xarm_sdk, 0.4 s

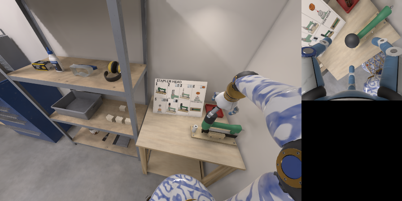R 520 -45 303, 40 -5 -92, -86 -37 -35, 109, tips 0 -62 147, 54 31 147, -54 31 147. Head 18 42. Camera 19 177 733, 71 23 -67, 31 -95 0
arm.set_servo_cartesian([519.8, -44.6, 302.8, -158.9, -10.7, -70.9])
arm.set_gripper_position(653)
arm.move_thumb(0.0, -62.5, 147.0)
arm.move_index(54.0, 31.3, 146.9)
arm.move_middle(-54.4, 31.4, 146.6)
head.move(18.1, 42.0)

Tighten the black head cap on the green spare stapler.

arm.set_servo_cartesian([517.3, -44.8, 305.2, -157.7, -11.7, -70.4])
arm.set_gripper_position(656)
arm.move_thumb(0.0, -62.7, 147.0)
arm.move_index(55.0, 31.2, 146.9)
arm.move_middle(-54.6, 31.7, 146.6)
